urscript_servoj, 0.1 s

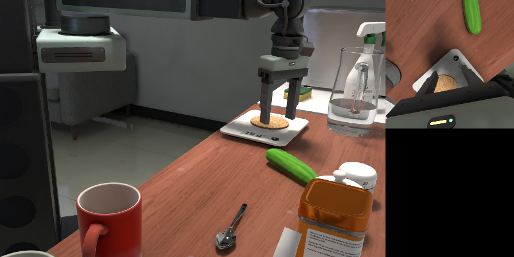R joints 47 87 0 -91 30, 465 -440 864, 0 1 -100, -97 -23 0, 70. Torso joints 620. Camera 11 -1204 1141, 28 90 -34, 96 -29 3
servoj([0.8155, 0.087, 0.0035, -1.5802, 0.5203])
rq_move(93)
set_torso([0.620])

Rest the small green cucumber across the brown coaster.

servoj([0.8813, 0.112, -0.0017, -1.5776, 0.4551])
rq_move(123)
set_torso([0.621])
